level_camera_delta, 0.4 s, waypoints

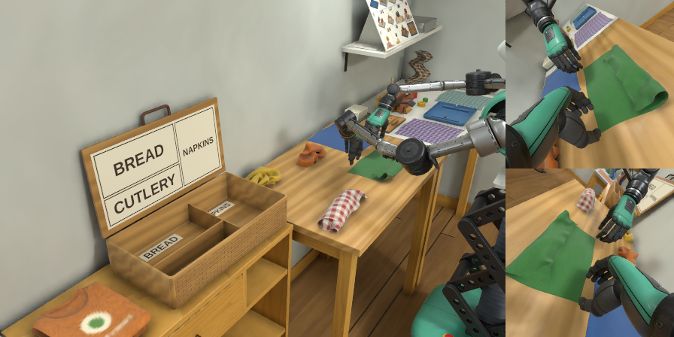R 530 854 1879, 0 100 2, -70 1 -72, 40, tips 15 19 124, 21 74 125, 4 74 125, -12 75 122, -27 76 110. L 398 855 1709, -1 100 -2, -51 -2 -86, 40, tips 15 -19 124, 21 -74 126, 4 -74 125, -13 -75 121, -27 -77 109. Base. Camera 1712, 0 46 89, 100 0 0

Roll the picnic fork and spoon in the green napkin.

R498504502499488501499t500500500i500500500m500500500r500500500l500500500 L497504503502512499501t500501500i500500500m500500500r500500500l500500500 B500500500
